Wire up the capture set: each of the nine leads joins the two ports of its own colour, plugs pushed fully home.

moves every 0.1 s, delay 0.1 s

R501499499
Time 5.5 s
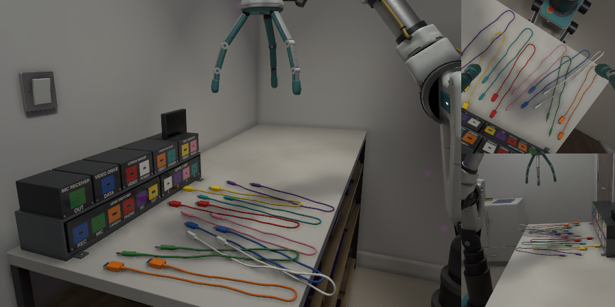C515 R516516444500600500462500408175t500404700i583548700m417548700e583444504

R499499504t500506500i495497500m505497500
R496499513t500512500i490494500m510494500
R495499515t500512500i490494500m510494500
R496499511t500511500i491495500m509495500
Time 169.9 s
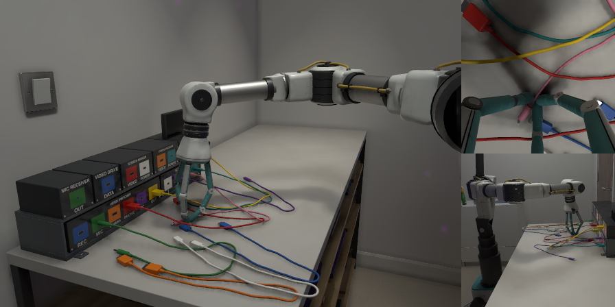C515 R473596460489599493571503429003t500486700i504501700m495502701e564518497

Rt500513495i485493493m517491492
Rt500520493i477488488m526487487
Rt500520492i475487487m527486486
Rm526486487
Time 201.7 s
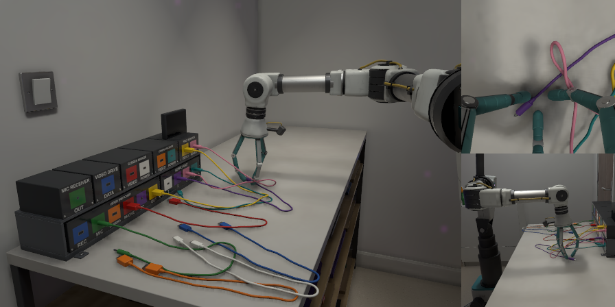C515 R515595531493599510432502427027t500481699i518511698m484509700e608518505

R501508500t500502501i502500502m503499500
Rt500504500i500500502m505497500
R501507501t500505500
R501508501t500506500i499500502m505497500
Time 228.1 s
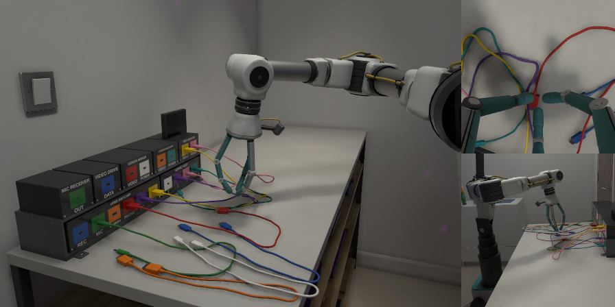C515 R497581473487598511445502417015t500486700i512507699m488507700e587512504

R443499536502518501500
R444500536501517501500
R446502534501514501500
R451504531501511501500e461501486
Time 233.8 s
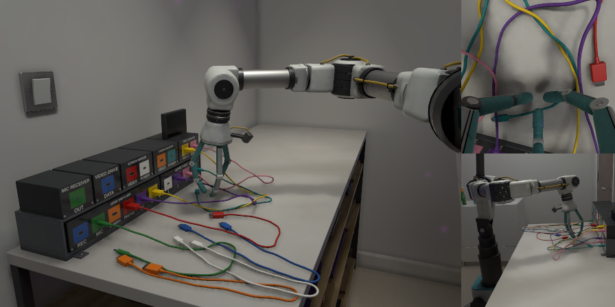C515 R485589490488598514435503424018t500485700i513508700m487508700e581514503

hold
hold
hold
hold
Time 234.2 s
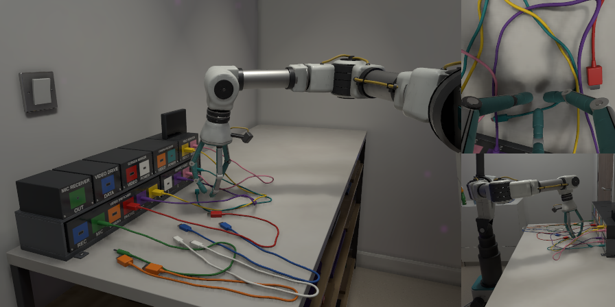C515 R485589490488598514435503424018t500485700i513508700m487508700e581514503

hold
hold
hold
hold
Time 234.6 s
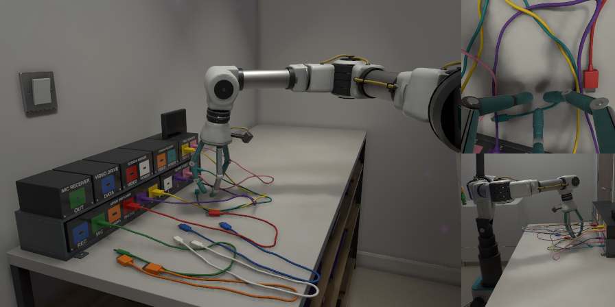C515 R485589490488598514435503424018t500485700i513508700m487508700e581514503

hold
hold
hold
hold
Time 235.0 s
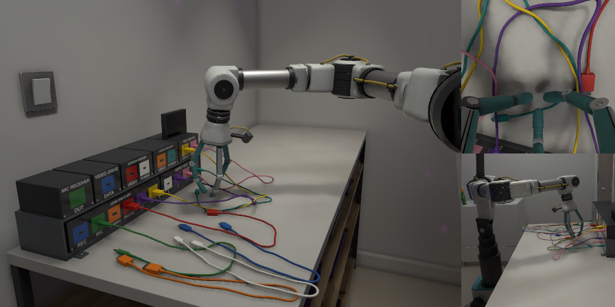C515 R485589490488598514435503424018t500485700i513508700m487508700e581514503

R506491498501499500500
R513484498501496500500t500501499i498499499m502499499
R521482497500490500500t500501500i499499500m501499500
R527486497500484500500t500501500
R528491497499479499500
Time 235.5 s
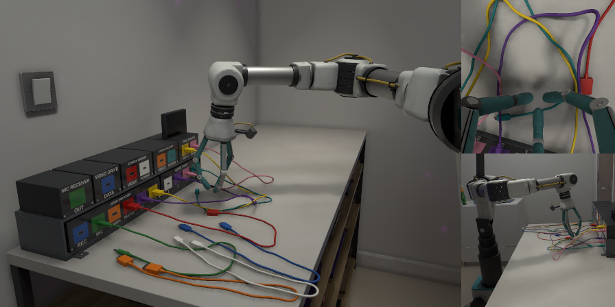C515 R490585489486598514440503420016t500486699i512507700m488507699e587514504

R527494497499477499500
R525496497499477499500
R524497497500478500500
R523497498500478500500
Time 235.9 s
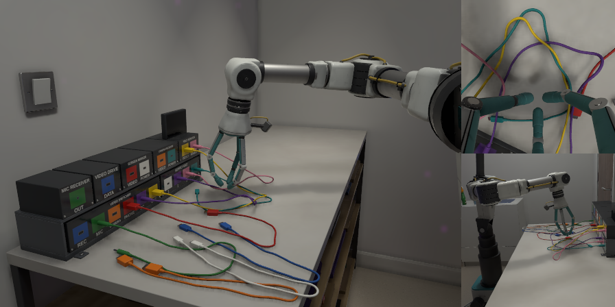C515 R499583489484598509463503407015t500486699i512507700m488507700e597515505

R523497498500477500500
R523498498499477499500
R523498498499477499500
R524498497499478499500
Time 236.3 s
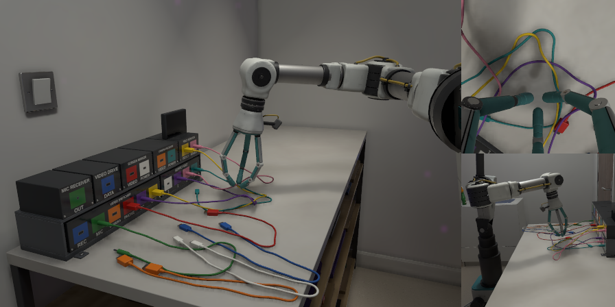C515 R506583488482598504489502401015t500486699i512507700m488507700e607517505

R524497497500478500500
R527498497500478500500
R529498497500478500500
R529500497500483499500
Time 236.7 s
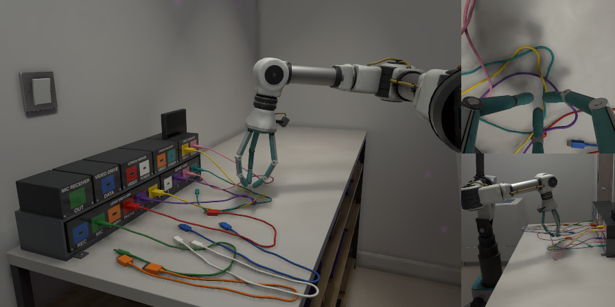C515 R515582487482598499515502401015t500486699i512507700m488507700e616518504

R526501497500489499500
R518501497
hold
hold
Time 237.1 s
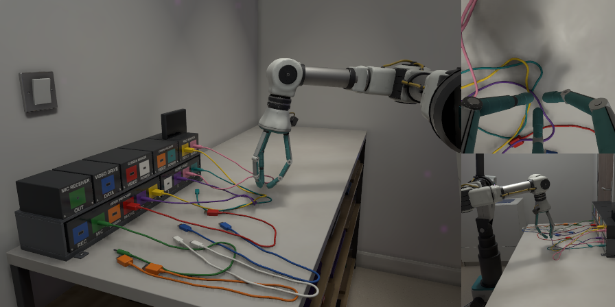C515 R523583487483598497528502404015t500486699i512507700m488507700e623519503

hold
hold
R502513504t500501500i499500500m501500500
R503527509
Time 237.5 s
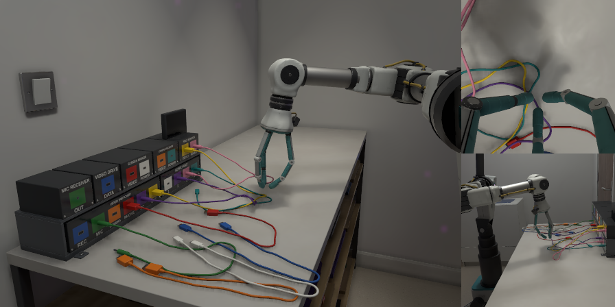C515 R523584487483599497528502404015t500486699i512507700m488507700e623519503

R503532509
R502527505
R501519500500500501500
R501514499t500502500i497498500m503498500
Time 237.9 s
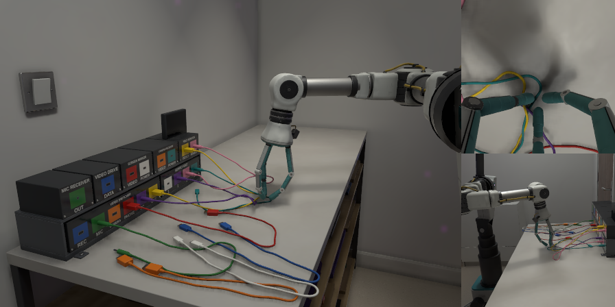C515 R524594489483599497528502404014t500487699i511507700m489507700e624521503

R501510499t500505500i495497500m505497500
R500508499i495497500
Rt500505500i497498501m505497500
Rt500504500i498498501m505497500
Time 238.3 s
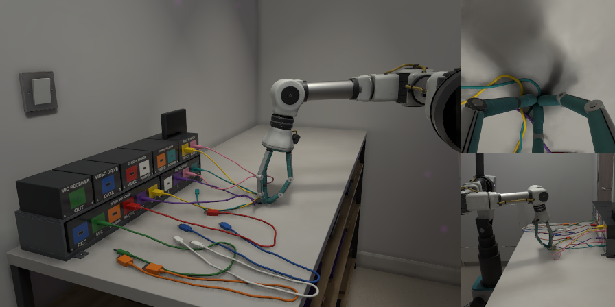C515 R524596489482598497528502404002t500491699i504503698m493504700e625521503

Ri498498501
Rt500504500m506497499
R500505499t500505500i497498501m506496499
R500504499i497497500m506496499
R500503498t500506500i496497500m507496499
R501503499t500507500i496496500
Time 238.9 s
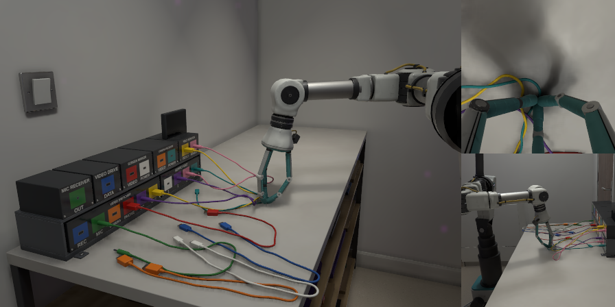C515 R524595490482598497528502404000t500493700i503503700m495503701e625521503

R506502502499498499500t500508499
R512502506499496499500t500506498i496496498m507496497
R517503512500491499500t500511496i489492495m515491494
R519502515500485500500t500515493i484488492m521488490
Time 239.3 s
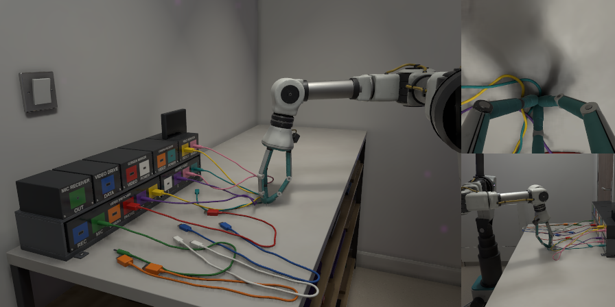C515 R525595491483598496531502405000t500495701i503504701m495503702e627521502

R518502517500481500500t500517493i481487491m523487489
R516502517500479500500
R515502518500479499500
R514502518500479499500
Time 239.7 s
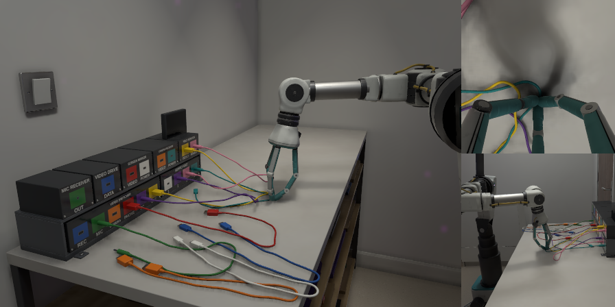C515 R531595496483598492550502414000t500495700i502504700m495503702e632521501

R513502519501479499500
R512502520501480500500
R511502521501483500500
R510502520500488500500i483487491
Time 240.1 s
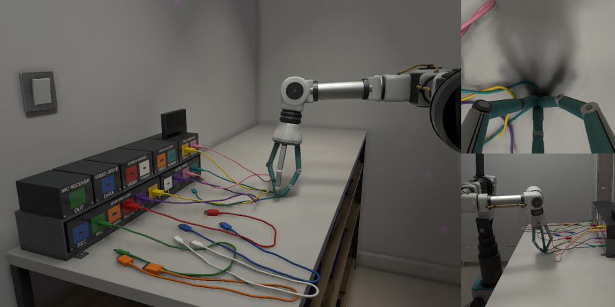C515 R535595502486598489569502428000t500495700i502504700m495503702e634521500

R507501514t500510495i489491493m515492492
Rt500498498i501498497m502499496
R502500502501499499500t500490499i510503499m493504498
Rt500489500i511504500m491506499
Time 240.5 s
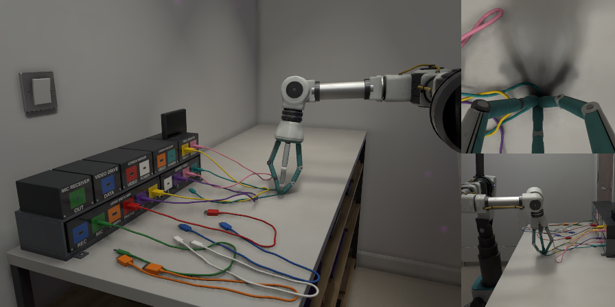C515 R537596507487598487575501434000t500494699i504504699m494503700e634521500

R501495499t500490501i510505501m493505500
R501491499i508504502
R501481499t500499500i506503502
R500473498t500501500i501500501
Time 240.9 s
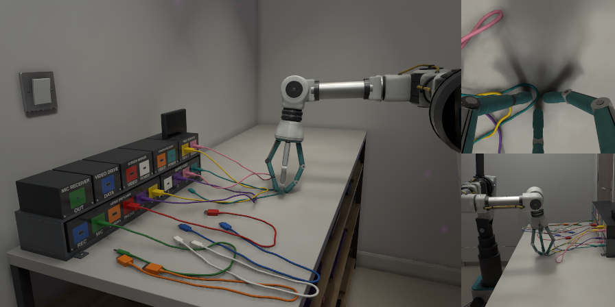C515 R537595507487598488575501434020t500483700i514508699m487508699e634521500

R500476498t500502500i498499500
R500485498
hold
hold
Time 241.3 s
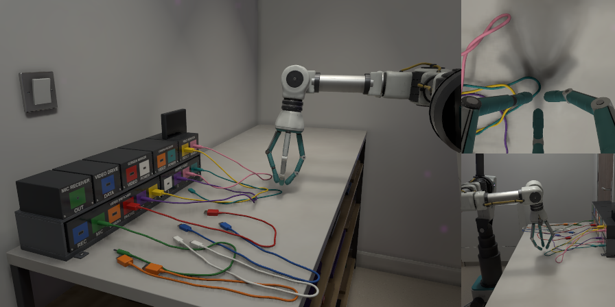C515 R537588507487598488575502434019t500485700i514508700m487508699e634520500

hold
R494500494500506500500t500502500i497499500m502499500
R489502490501512499500t500504499i495497498m504498499
R486505487501518498500t500508497i490494496m509495497
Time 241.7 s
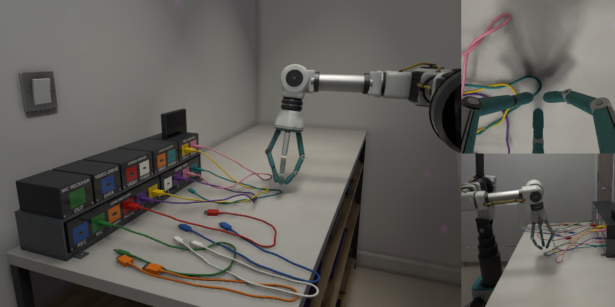C515 R535588506487599489571501430014t500487699i511507699m488507699e633520501

R487508488502519498500t500501500i498499500m501499500
R490513490501517498500t500498501i503502501m498501501
R493516493501514499500i505503502
R497515496
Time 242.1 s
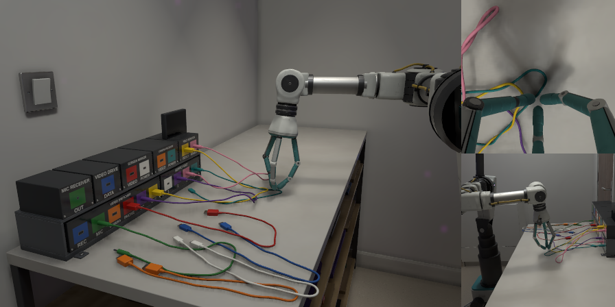C515 R531592503488599493555501417012t500487699i510506699m489506699e629521502

R498512497
R492506494
R484502490500501500500
R478500488
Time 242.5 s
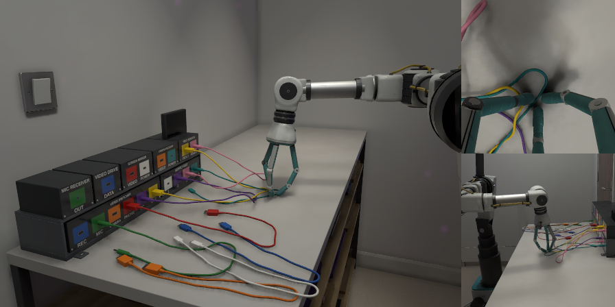C515 R529595502487599493552501415012t500487699i511506699m489506699e627521502

R477501487t500502500i499499500m502499500
R484504490t500505500i497499501m504498500
R491506494
Rt500504500i498499501m504498500
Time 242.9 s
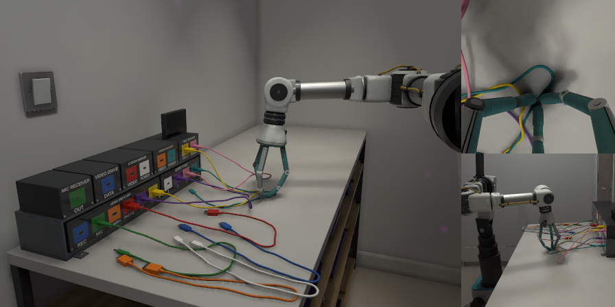C515 R523596499488599494552501414005t500492699i508504698m492505699e621522504

Rt500504500i498499501m504498500
Ri498499501m504498500
Rt500503500m504498500
R501505498t500504500i498498501m504497500
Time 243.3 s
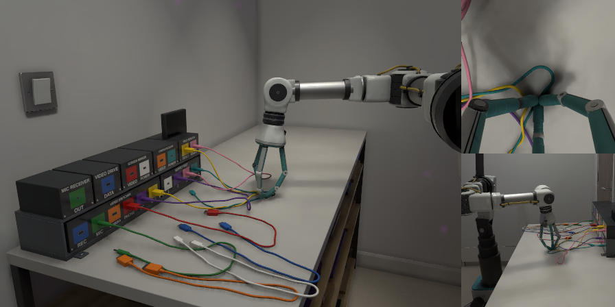C515 R522596499487599494551501414001t500494699i506504699m494504700e621522504

R501504498m505497500
R501503498t500505500i497498501m505496499
R502502498t500506500i496498500m506496499
R507502496500499500500t500507499i496497500m506496499
R514502493500498500500t500508499i495497500
